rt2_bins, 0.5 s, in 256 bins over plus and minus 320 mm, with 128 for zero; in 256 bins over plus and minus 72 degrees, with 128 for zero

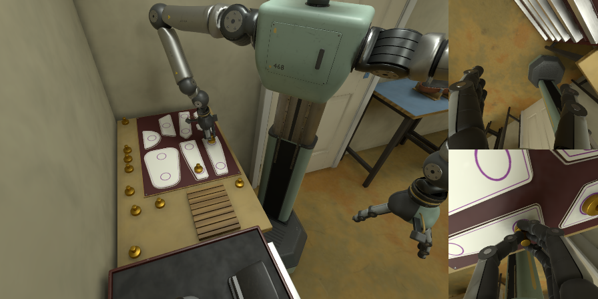R 85 -366 902, -16 7 -98, -83 -56 9, 3, tips 0 -8 144, 23 -1 143, 0 13 146, -23 5 146. L 379 381 1116, -1 0 -100, 0 -100 0, 126, tips 0 76 145, 23 -74 147, 0 -74 147, -23 -74 147. Base. Camera 866 166 1676, -64 -37 -67, -51 86 2

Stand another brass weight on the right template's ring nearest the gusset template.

0 128 128 125 128 128 128 238 128 122 130 128 129 128 128 133 130 128 132 129 128 128 128 128 128 128 0 128 128 128 128 128 128 128 128 128 128 128 128 128 128 128
